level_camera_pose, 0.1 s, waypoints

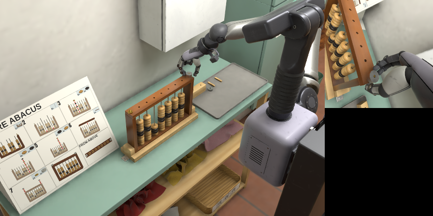R 101 861 1171, 1 100 -1, -97 1 22, 29, tips 12 18 105, 19 60 105, 6 60 105, -9 34 56. Base. Camera 1086, 0 66 75, 100 0 0
R525715543501600499403501522029t500500500i500500500m500500500r500500500 B500500500

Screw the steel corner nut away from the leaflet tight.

R525715543500600500411500454028
